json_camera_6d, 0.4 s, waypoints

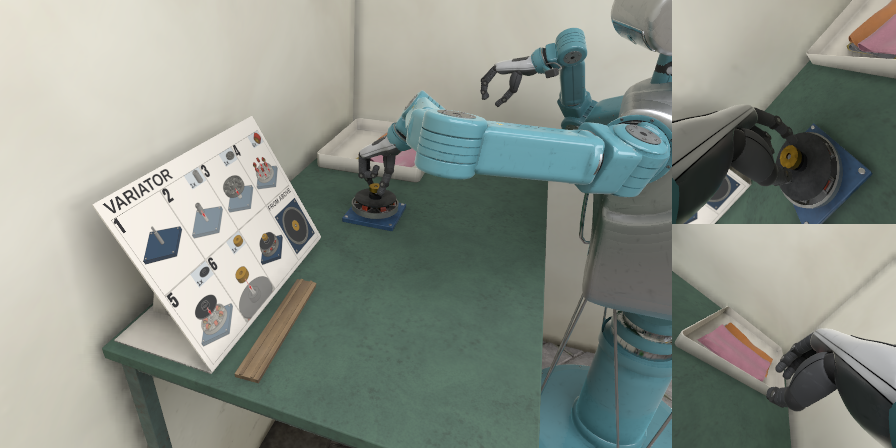R 430 -345 1307, -29 71 64, -79 -55 27, 24, tips 15 27 124, 21 66 125, 4 66 125. L 93 -90 1120, 0 86 50, 88 24 -41, 13, tips -1 -27 124, 31 -65 125, 6 -44 69. Base. Camera 565, 0 -86 -50
{"right": {"position": [0.430, -0.345, 1.307], "rotation": [-0.546, 0.426, -0.721, -0.787, -0.555, 0.269], "gripper": 0.024, "thumb": [0.015, 0.027, 0.124], "index": [0.021, 0.066, 0.125], "middle": [0.004, 0.066, 0.125]}, "left": {"position": [0.093, -0.090, 1.120], "rotation": [0.481, -0.439, 0.759, 0.877, 0.244, -0.414], "gripper": 0.013, "thumb": [-0.001, -0.027, 0.124], "index": [0.031, -0.065, 0.125], "middle": [0.006, -0.044, 0.069]}, "base": [0.000, 0.000, 0.000]}

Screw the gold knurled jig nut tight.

{"right": {"position": [0.430, -0.345, 1.307], "rotation": [-0.546, 0.426, -0.721, -0.787, -0.555, 0.268], "gripper": 0.024, "thumb": [0.015, 0.027, 0.124], "index": [0.021, 0.066, 0.125], "middle": [0.004, 0.065, 0.125]}, "left": {"position": [0.093, -0.090, 1.121], "rotation": [0.481, -0.439, 0.759, 0.877, 0.245, -0.415], "gripper": 0.014, "thumb": [0.018, -0.028, 0.123], "index": [0.016, -0.063, 0.124], "middle": [0.006, -0.044, 0.069]}, "base": [0.000, 0.000, 0.000]}
